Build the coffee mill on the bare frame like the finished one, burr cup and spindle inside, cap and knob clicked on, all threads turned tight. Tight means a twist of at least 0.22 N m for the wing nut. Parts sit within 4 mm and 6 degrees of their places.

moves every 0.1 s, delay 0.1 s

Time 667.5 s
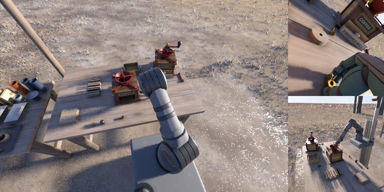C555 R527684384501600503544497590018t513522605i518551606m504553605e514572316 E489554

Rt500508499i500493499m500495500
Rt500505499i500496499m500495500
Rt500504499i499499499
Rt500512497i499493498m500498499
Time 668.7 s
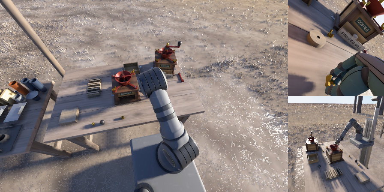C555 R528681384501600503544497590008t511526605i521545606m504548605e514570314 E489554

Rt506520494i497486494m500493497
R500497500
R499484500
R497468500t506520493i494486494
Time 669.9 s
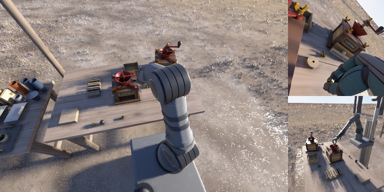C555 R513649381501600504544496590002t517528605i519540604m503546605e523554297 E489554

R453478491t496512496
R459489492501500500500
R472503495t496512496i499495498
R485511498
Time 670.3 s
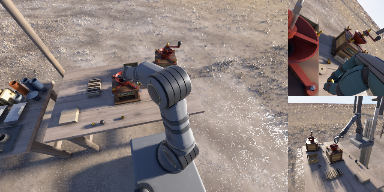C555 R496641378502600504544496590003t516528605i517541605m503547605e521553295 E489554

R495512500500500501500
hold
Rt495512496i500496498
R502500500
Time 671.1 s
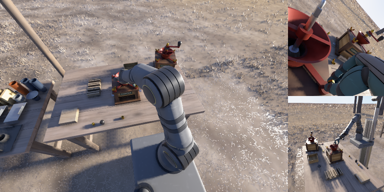C555 R492644377501600505544495590003t515528605i517541604m503548605e519555296 E489554

R500500505495511498500t495511496m501492496
R500500505495512498500
R500500504495511498500
R500500502496508498500
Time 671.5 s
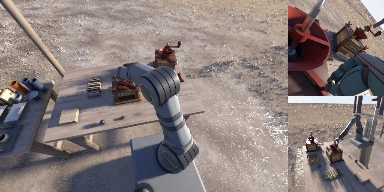C555 R492644379503600499555499584004t513528605i517540604m504548605e516558300 E489554

Ri500498499
hold
hold
R500500501500503500500t497513495m500491495
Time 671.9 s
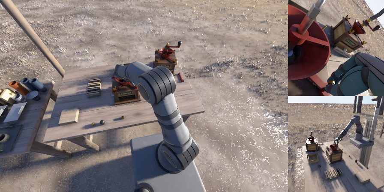C555 R492644379505600496559501581004t512528605i517540604m504549605e515559301 E489554

R499501502500507499500
R499501502499508499500
R499502501499507499500t497513496i500497499m501490495
R500503501m501489495
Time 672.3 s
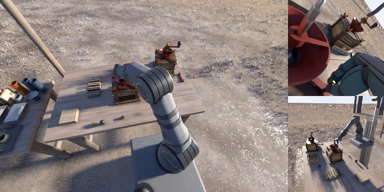C555 R492644379505600495564500577004t512528604i517540604m503549605e514560302 E489554

R501505501500503500500t498514496i500496499
R501504500500501500500t498515495
Rt498516494i500496498
Rt498517494i499495498
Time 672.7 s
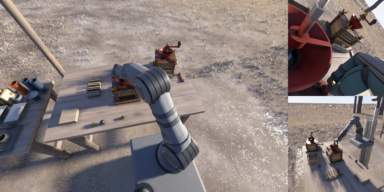C555 R492646380505600495567500574003t512528605i517540605m503548605e513562303 E489554

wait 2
Rt499508498i500498499m500494498
Rt501500500i501500500m500499500
Rt500499500i501501500m500501500
Rt500499500i500502500m500502500
R501500500t499498500i500503500m500502500
R501498500t499497500i500503500m500503500
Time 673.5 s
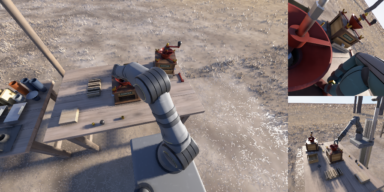C555 R492646379505600494567500574007t514526605i517542605m503550605e513562303 E489554

R501488500t499491499i500514500m500508499
R502478501t499488499i500517501m500510500
R506476503501502500500t499491499
R513482505501503501500t500498500
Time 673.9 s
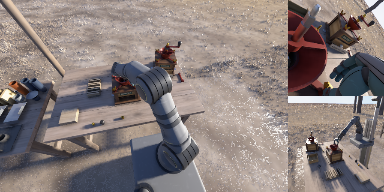C555 R492641379505600495567500574027t513517604i518556605m503558605e513561302 E489554

R523492510501504501500i500503500
R533501513501505501500
R541511517502507500500t500502500
R544518517503508500500t500501500
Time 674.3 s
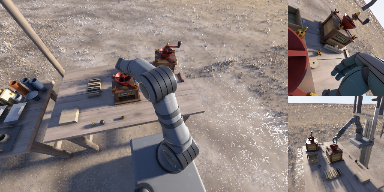C555 R500639383504600496571500570031t513517604i518560605m503561605e516559302 E489554

R538521515503507501500
R528519511502505501500
R516513506
hold
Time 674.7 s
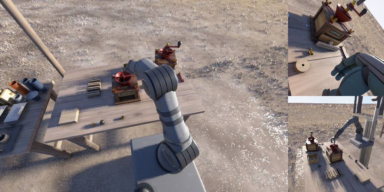C555 R512646388503600498576499565030t513518604i518560605m503561605e518561305 E489554

hold
hold
B501500500
B509499500
B523497500
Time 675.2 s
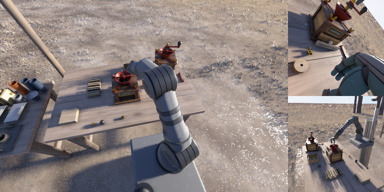C555 R513647388503600499577498564030t513518604i518560605m503561605e518561306 E489554

B539494499
B550492499
B554492499
B551493500
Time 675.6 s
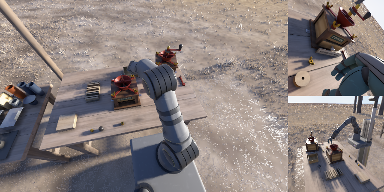C555 R513647388503600499577498564030t513518604i518560605m503561605e518561307 E489554

B543494500
B529496500
B513498500
hold
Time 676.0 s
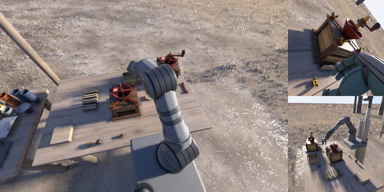C555 R513647387503600498577499564030t513518604i518560605m503561605e518561305 E489554

hold
hold
hold
hold
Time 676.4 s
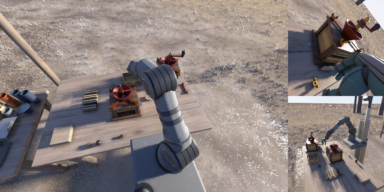C555 R513647388503600499577498564030t513518604i518560605m503561605e518561306 E489554

hold
R513509505500501500500
R525519510501503500500
R534534513501504500500
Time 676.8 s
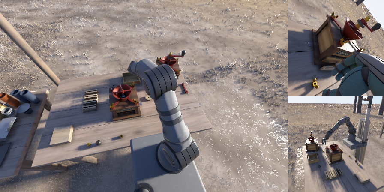C555 R517650389503600499577498563030t513518604i518560605m503561605e518562308 E489554

R533545512502505501500
R526554509502505501500
R519556506502505501500
R511549504
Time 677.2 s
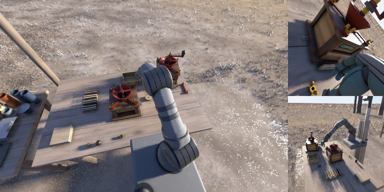C555 R525664393503600500581498559030t513518604i518560605m503561605e518568313 E489554

R506539502501502500500
R502523500
R500511500501501500500
hold
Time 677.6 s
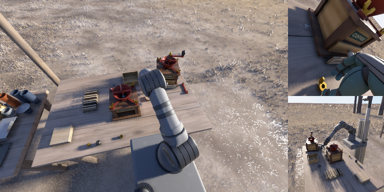C555 R528677393503600501582497557030t513518604i518560605m503561605e514577319 E489554

hold
hold
R500507500500499500500t500502500i500498500m500499500
R500515500500498500500t501511498i500493498m501496499
R500519500t500503500i500497500m500498500
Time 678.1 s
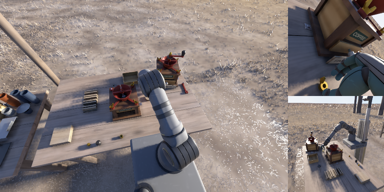C555 R527678393503600502582497557030t513518604i518560605m503561605e514578319 E489554

R500518501t500499500i500501500
R500511500m500501500
hold
hold
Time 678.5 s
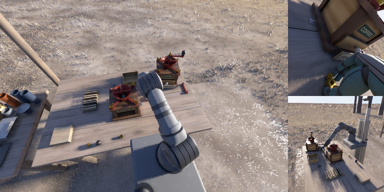C555 R527684394503600502581497558025t513521604i518558605m503559605e512581321 E489554

Rt500497501
hold
Rt500499501i500498500m500498500
Rt500502501i500496500m500496500
Rt500503500i500496500m500496500
Rt500504500i500496500m500495500
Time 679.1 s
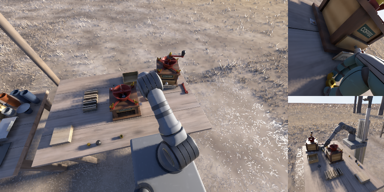C555 R527684394502600502581497558022t513522604i518557605m504557605e513581321 E489554

Rt500504500i500496500m500495500
Ri500496500m500495500
Rt500504500i500495500m500495500
Rt500505500i500495500m500495500
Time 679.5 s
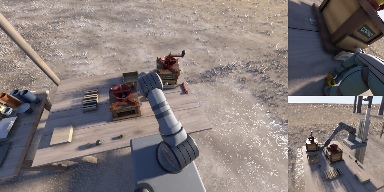C555 R527684394502600502581497558015t513524605i518552605m504551605e513581321 E489554

Rt500506500i500495500m500495500
Rt500503499i500499500m500500499
Rt501510497i500496498m500499499
Rt501517494i499492496m500497497
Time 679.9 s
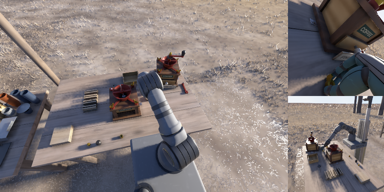C555 R527684394502600502581497558013t513524605i518550606m503549605e513581321 E489554

R501502501t502520493i499489496m500495498
R502495501
R502489501m501494498
R501488500i500489495
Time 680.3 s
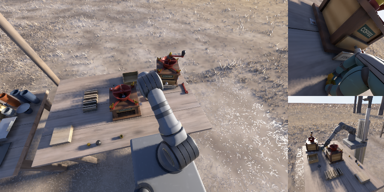C555 R527683393502600502581497558009t513527604i517549605m503549605e513581321 E489554

Rt501516495
R500497500
hold
hold
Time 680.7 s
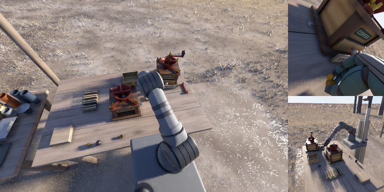C555 R527681393503600502581497558009t513527604i519548605m504549605e513579320 E489554

R497483502500497500500
R491467505500493500500
R479454508499489500500
R468453510499488500500
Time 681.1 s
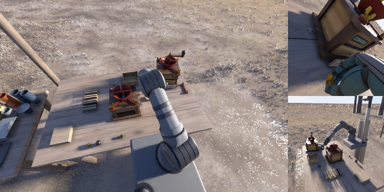C555 R524672395503600502577497563009t512527604i519548605m504549605e515574317 E489554

R458455510499487500500
R451460508499487500500e501489491
R446464504499486499500t503517494i498491497e498493492
R444467500499486499500
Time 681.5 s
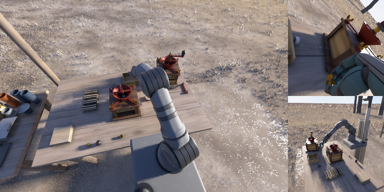C555 R510658398503600501568498574009t512527604i519548605m504549605e515570314 E489554

R442471495499486500500
R441474492499487500500
R441477488499487500500t501516494i500489496
R441479484500487500500
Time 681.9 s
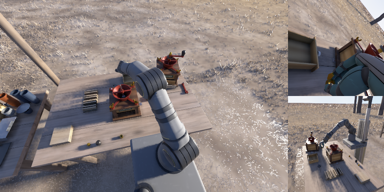C555 R487647396504600500553498585009t514527604i517550605m504548605e511569311 E489554

R442481479500487500500
R443483475500487500500
R445486470499486499500
R448490467499486499500
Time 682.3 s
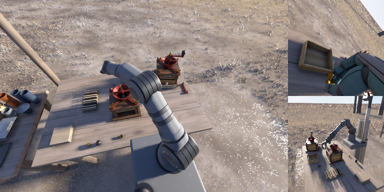C555 R469642389504600501540498592009t514527604i519549605m504548605e507569308 E489554

R453495463499487499500t499516495m500493497
R461501463499489500500
R474508471499492500500
R486512483500495500500
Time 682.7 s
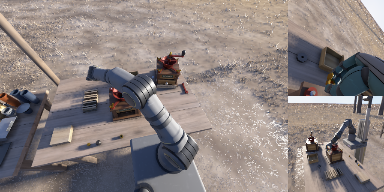C555 R452640376505600500526498597009t513527604i518549605m503548605e503568303 E489554

R496511493
hold
R501501500
hold
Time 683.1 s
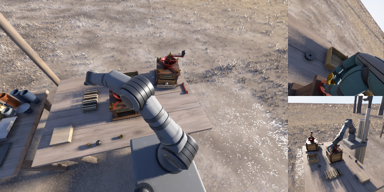C555 R450644373505600501523498597009t513527604i518549605m503548605e501568301 E489554

hold
R502501501500499502500
R502503500501498504500
R502505500
R501505500
R501504501
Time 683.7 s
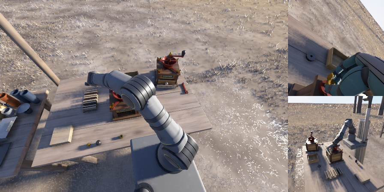C555 R450645373502600502521498598009t513527604i518549605m503548605e502567301 E489554

Rt502517494
hold
hold
R501497501
R501494500
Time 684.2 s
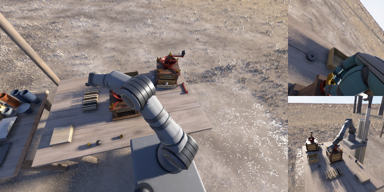C555 R450645373502600502521498598009t513527605i519548605m503548605e502567301 E489554

R501494501
hold
hold
R502494501
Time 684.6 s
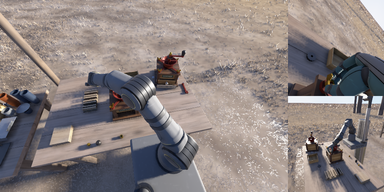C555 R450644374502600502521498598009t513527604i519549605m503548605e503567301 E489554

R503498501
R502501502
R502503502
R501503501
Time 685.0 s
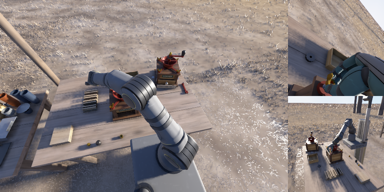C555 R450644374502600502521498598009t513527604i519549605m503548605e503567301 E489554

R501502500
hold
hold
hold
R501495500
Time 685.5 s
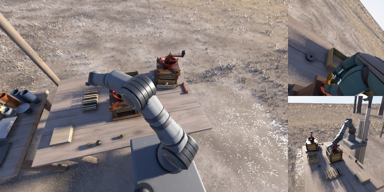C555 R450645374502600502521498598009t513527604i519549605m503548605e502567301 E489554

R501492500
R501492501
hold
hold
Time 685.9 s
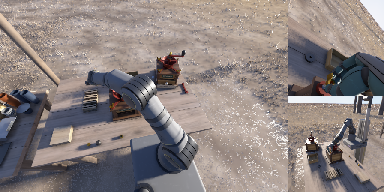C555 R450643374502600502521498598009t513527604i519549605m503548605e503566301 E489554

hold
R501501499
R501504499
R501505499
R501506499
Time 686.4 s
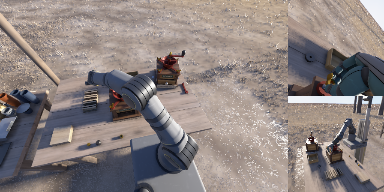C555 R450644374502600502521498598009t513527604i519549605m503548605e503566301 E489554

R501506500
R501506500
hold
hold
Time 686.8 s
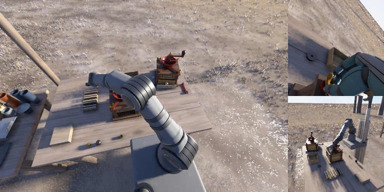C555 R450646374502600502521498598009t513526605i519549605m503547605e502567301 E489554

R502498501
R502495501
R502494501
hold
hold
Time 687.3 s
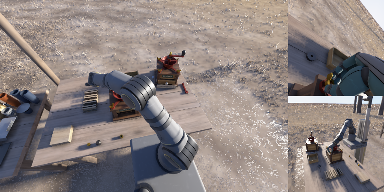C555 R450645373502600501521498598009t513526605i519549605m503547605e503567301 E489554

Ri498489495
hold
R500500500
R499500499501498500500
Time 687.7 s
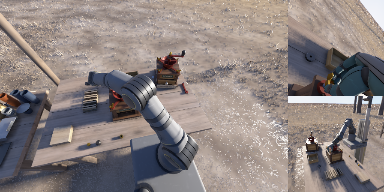C555 R450644374502600502521498598009t513527605i518549605m503547605e503567301 E489554

R499501499501496499500
R500503500
R501504501
R501504501
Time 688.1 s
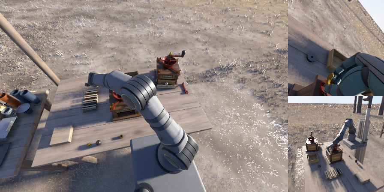C555 R450645373503600503518497598009t513527605i517549605m503547605e503566300 E489554

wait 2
Rt501513496i500492497m501496498
Rt500505499i500497499m500499499
Rt500499500i500501500m500501500
R501498500t500499500m500501500
R501485500500499500500t500498500i499502500m500502500
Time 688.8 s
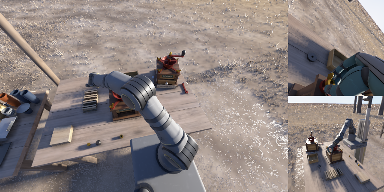C555 R450646373503600503518497598012t513525605i518550605m503548605e502567301 E489554

R502471498500497500500t500498500i500502500m500503500
R507461490500493501500t500495500i500505500m500507500
R512460479499488501500t500490499i500511500m500513500
R516468463499485501500t500487499i500515500m500516500
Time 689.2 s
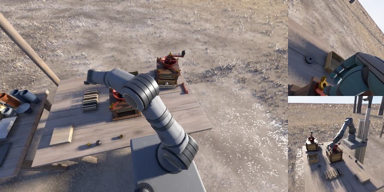C555 R451638372503600503514497599017t513523605i517553605m503551605e506563298 E489554

R517477450499484500500t499491500i500511500
R514489439499484500500
R510499435498484500500
R505508434498485500500
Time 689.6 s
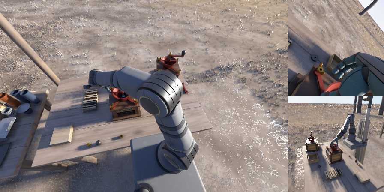C555 R455629357501600503495497600043t513511604i517567605m503567605e517551287 E489554

R500514434498486500500
R495519435499487500500
R492522437499488500500
R488525439499489500500
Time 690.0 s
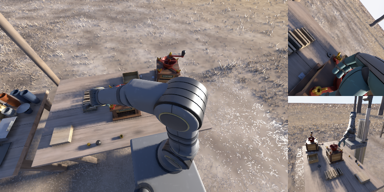C555 R455633333500600502478499597044t512511605i517567605m503567605e525547277 E489554

R485528441498490500500
R481532444498491500500
R478534446499492501500
R475538450499493501500
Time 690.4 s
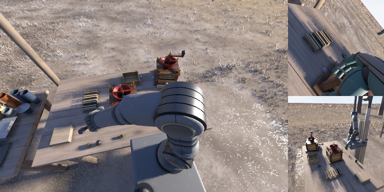C555 R450642312500600501465500594044t512511605i517567605m503567605e522547275 E489554

R474541455499494501500
R474547462499496500500e452524507
R476550470499497500500
R483547481
